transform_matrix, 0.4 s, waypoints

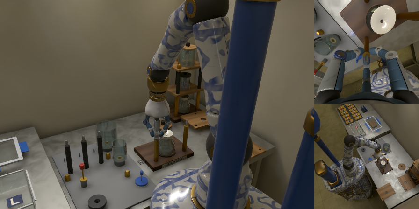R 402 -15 142, 0 -1 -100, -91 -42 1, 14, tips 0 -15 146, 13 8 146, -13 8 146. Base. Camera -299 462 676, 75 -51 -43, -55 -84 3
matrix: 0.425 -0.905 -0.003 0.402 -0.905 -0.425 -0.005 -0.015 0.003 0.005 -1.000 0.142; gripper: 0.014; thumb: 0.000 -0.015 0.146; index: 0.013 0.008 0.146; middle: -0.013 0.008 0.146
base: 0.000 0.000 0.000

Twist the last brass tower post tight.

matrix: 0.898 -0.439 0.001 0.402 -0.439 -0.898 -0.011 -0.015 0.006 0.009 -1.000 0.144; gripper: 0.021; thumb: 0.000 -0.019 0.146; index: 0.017 0.010 0.146; middle: -0.017 0.010 0.146
base: 0.000 -0.001 0.000
